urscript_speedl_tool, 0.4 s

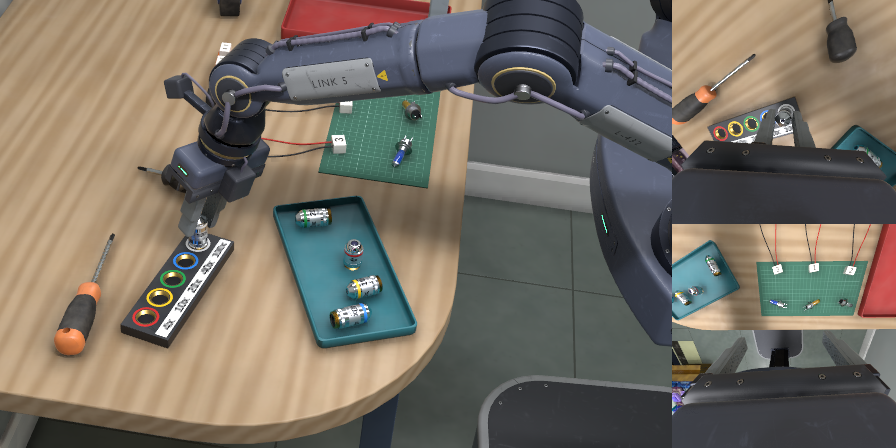R 173 718 1227, 0 100 0, 6 0 100, 110. L -105 890 1003, -26 97 4, 70 15 70, 24. Camera 944, 4 66 75, 100 -7 0

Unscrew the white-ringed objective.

speedl(in_tool([0.000, 0.000, 0.000, 0.00, 0.00, 0.00]), a=5) # right
rq_move(0) # right
speedl(in_tool([0.000, 0.002, -0.001, 0.00, 0.00, -2.08]), a=5) # left
rq_move(215) # left
